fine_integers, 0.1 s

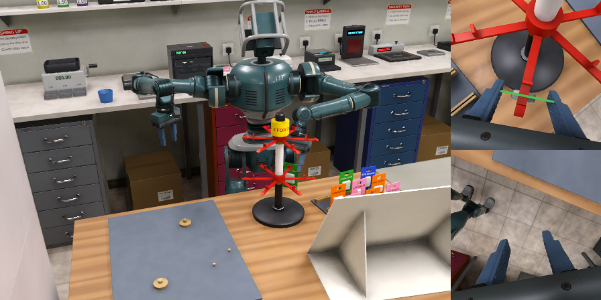R 379 -422 248, -1 1 -100, 70 -72 -1, 46. L 484 34 145, 44 -29 -85, -58 -82 -1, 61. Base. Camera 1918 -321 907, -90 7 -42, 9 100 -3
37865,-42214,24816,-29009,-11812,79,4632,48382,3370,14514,27481,-8751,7849,6143,0,0,0

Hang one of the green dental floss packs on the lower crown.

37861,-42254,24799,-29006,-11812,77,4632,47574,1987,14504,28411,-6693,8092,5972,1,0,0
